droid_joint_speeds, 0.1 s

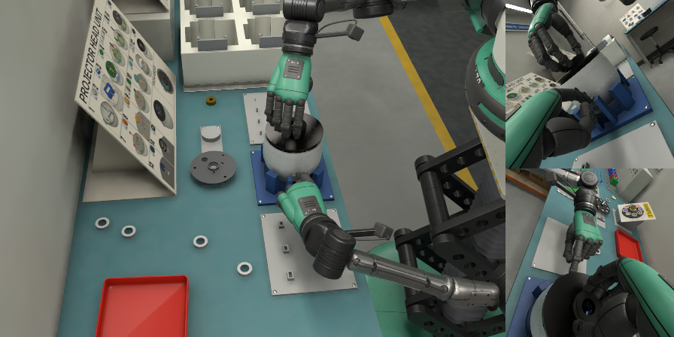R joints 67 34 -55 108 80 -76 -16, 452 2 946, -1 0 -100, 20 98 0, 38, tips 16 21 124, 22 73 126, 3 73 126, -12 65 122, -28 67 109. L joints 7 22 2 109 86 -76 -65, 441 130 840, 17 -51 -84, -25 80 -54, 0, tips 33 -78 94, 29 -109 122, 5 -40 64, -10 -37 59, -22 -37 54. Torso joints 230. Base. Camera 503 860 1672, 3 -71 -71, -100 -4 0

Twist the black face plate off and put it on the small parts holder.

[-0.05, 0.00, -0.03, 0.01, -0.04, 0.04, -0.01, 0.76, 0.000, 0.000, 0.000, 0.000, 0.000, 0.000, 0.000, 0.000, 0.000, 0.000, 0.000, 0.000, 0.000, 0.000, 0.000, 0.00, 0.00, 0.00, 0.00, 0.00, 0.00, 0.00, 1.00, 0.000, 0.000, 0.000, 0.000, 0.000, 0.000, 0.000, 0.000, 0.000, 0.000, 0.000, 0.000, 0.000, 0.000, 0.000, 0.000, 0.000, 0.000, 0.00]
